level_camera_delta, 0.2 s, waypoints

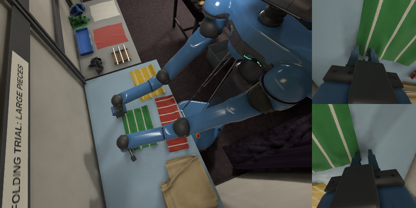R -303 1006 360, -19 98 -7, -93 -20 -31, 26. L -202 1010 133, 0 100 1, 95 0 31, 32. Base. Camera 1826, -4 91 41, 100 4 0

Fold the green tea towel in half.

R492495495500500500500 L500489500500500500500 B500500500
